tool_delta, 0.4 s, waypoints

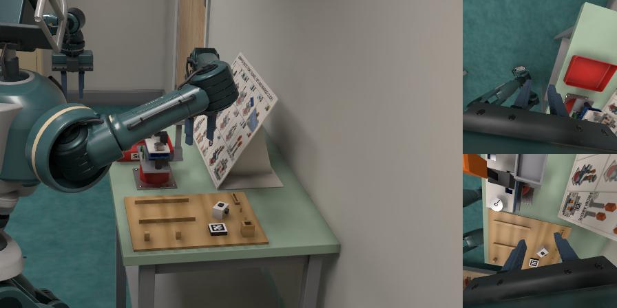R -30 764 1772, -1 100 1, 78 0 63, 56. L -396 743 1979, 0 100 -1, 98 1 21, 32. Base. Camera 930, 3 41 91, 100 -7 0

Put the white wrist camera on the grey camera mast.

R374481603501499447500 L500500500500500500500 B500500500
